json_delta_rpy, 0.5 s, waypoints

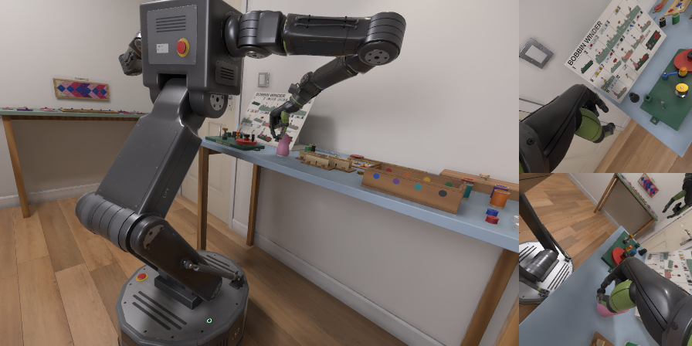R 256 -217 889, 0 0 -100, 8 100 0, 3, tips 16 33 124, 16 58 125, 6 45 63, -10 43 55, -22 42 51. L 443 261 1015, 1 0 -100, -77 64 0, 13, tips 15 -27 124, 15 -67 125, 6 -44 74, -10 -41 66, -21 -40 60. Base. Camera -595 -603 1005, 85 45 -28, 49 -87 9

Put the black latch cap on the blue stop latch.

{"right": {"position": {"x": 95.2, "y": 177.1, "z": 6.9}, "rotation": {"roll": 0.7, "pitch": 0.2, "yaw": 0.1}, "grip": 0.00, "thumb": {"thumb_x": 1.7, "thumb_y": 12.9, "thumb_z": -4.0}, "index": {"index_x": 1.7, "index_y": -11.3, "index_z": -4.0}, "middle": {"middle_x": -0.1, "middle_y": 0.0, "middle_z": 0.7}, "ring": {"ring_x": -0.2, "ring_y": 0.4, "ring_z": -0.1}, "little": {"little_x": 0.4, "little_y": 0.0, "little_z": -0.1}}, "left": {"position": {"x": 1.6, "y": 0.8, "z": -0.9}, "rotation": {"roll": -0.1, "pitch": 0.1, "yaw": 0.0}, "index": {"index_x": 0.1, "index_y": 0.1, "index_z": 0.0}, "middle": {"middle_x": -0.1, "middle_y": -0.2, "middle_z": 0.2}, "ring": {"ring_x": 0.0, "ring_y": -0.1, "ring_z": -0.5}, "little": {"little_x": -0.4, "little_y": 0.2, "little_z": -0.6}}, "base": {"forward": -0.1, "left": -0.1, "turn_left": 0.0}}
